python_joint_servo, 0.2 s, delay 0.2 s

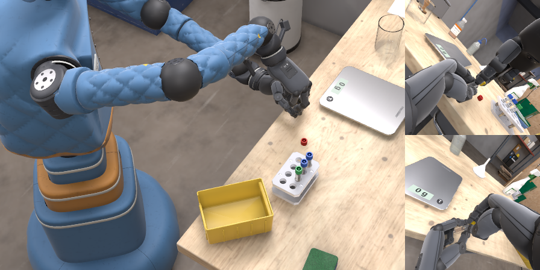R joints 119 26 -122 82 77 -82 109, 651 -258 76, 0 0 -100, 58 -82 0, 4, tips 16 35 123, 24 52 124, 6 59 125, -14 43 57. L joints 65 -14 -69 41 41 2 94, 647 -261 39, 3 -99 -10, -100 -3 0, 0, tips 16 -43 121, 24 -53 124, 6 -48 122, -14 -42 57. Torso joints 308. Camera 315 -1375 1409, 5 62 -78, 98 -17 -7
right.servo_j([2.083, 0.459, -2.129, 1.424, 1.343, -1.434, 1.905])
right.gripper.move(0.004)
right.move_thumb(0.016, 0.035, 0.123)
right.move_index(0.024, 0.052, 0.124)
right.move_middle(0.006, 0.059, 0.125)
right.move_ring(-0.014, 0.043, 0.057)
left.servo_j([1.137, -0.248, -1.199, 0.708, 0.718, 0.038, 1.635])
left.gripper.move(0.000)
left.move_thumb(0.016, -0.043, 0.121)
left.move_index(0.024, -0.053, 0.124)
left.move_middle(0.006, -0.048, 0.122)
left.move_ring(-0.014, -0.042, 0.057)
torso.move(0.308)

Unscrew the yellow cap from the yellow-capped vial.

right.servo_j([2.105, 0.683, -2.110, 1.622, 1.215, -1.067, 1.364])
right.gripper.move(0.000)
right.move_thumb(0.020, 0.063, 0.110)
right.move_index(0.023, 0.042, 0.119)
right.move_middle(0.006, 0.039, 0.113)
right.move_ring(-0.013, 0.043, 0.057)
left.servo_j([1.139, -0.240, -1.198, 0.716, 0.719, 0.038, 1.636])
left.move_thumb(0.021, -0.067, 0.109)
left.move_index(0.023, -0.039, 0.117)
left.move_middle(0.006, -0.039, 0.116)
left.move_ring(-0.013, -0.042, 0.057)
